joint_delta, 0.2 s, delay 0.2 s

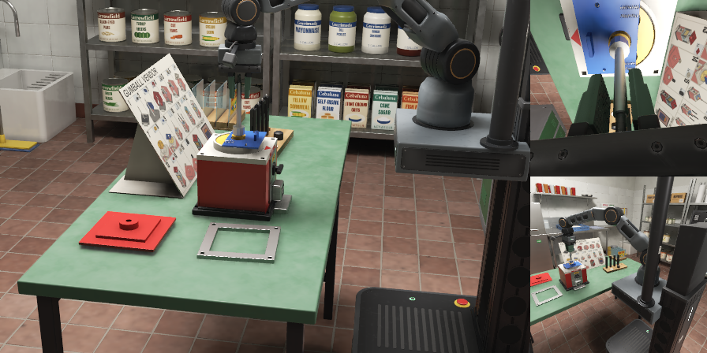R joints -31 41 65 0 73 113, 548 293 279, 1 1 -100, 99 14 1, 22. Torso joints 491. Base. Camera 254 1904 718, 13 -92 -37, -99 -15 2

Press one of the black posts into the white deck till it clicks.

R500487416500596500500
